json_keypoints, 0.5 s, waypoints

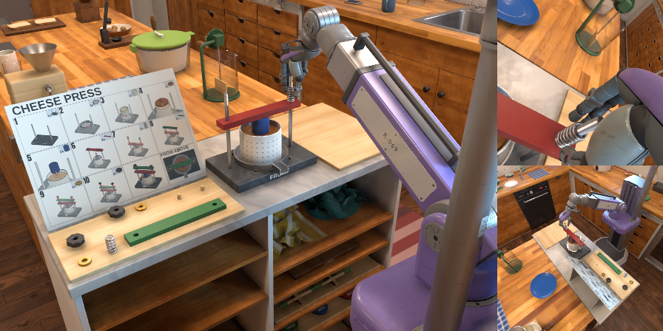R 647 -7 203, 0 0 -100, 100 -10 0, 27, tips 15 26 122, 24 69 123, 7 69 123, -8 30 73, -18 31 66. Camera -383 698 698, 76 -42 -50, -50 -87 -3
{"arm": {"points": [647.0, -7.0, 322.6, 623.1, -4.6, 202.7, 670.4, -9.1, 202.6], "thumb": [14.9, 26.5, 121.9], "index": [23.7, 69.1, 123.2], "middle": [6.6, 68.8, 122.8], "ring": [-8.4, 30.0, 73.0], "little": [-17.7, 30.6, 65.8]}}

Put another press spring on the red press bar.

{"arm": {"points": [646.3, -5.2, 378.4, 621.8, -2.8, 258.4, 670.4, -7.4, 258.3], "thumb": [14.9, 25.4, 121.9], "index": [23.7, 69.4, 123.3], "middle": [6.5, 69.2, 122.8], "ring": [-8.3, 31.5, 77.4], "little": [-18.1, 32.8, 70.7]}}
